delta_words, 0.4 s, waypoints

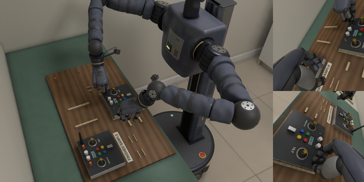R -157 950 998, -4 99 15, 25 16 -96, 4, tips 15 37 124, 24 57 125, 6 55 124, -10 43 56, -22 42 51. L -21 880 746, 0 100 -1, 98 0 -18, 23, tips 15 -28 125, 23 -66 126, 7 -66 125, -10 -40 66, -22 -39 60. Base. Camera 1018, 1 69 72, 100 -1 0

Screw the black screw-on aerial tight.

R right 1 cw 34 close 4t502510497i499494498m500498499r500500500l501499500 L right 0 close 1t500500500i500499500m500499500r500500499l500500500
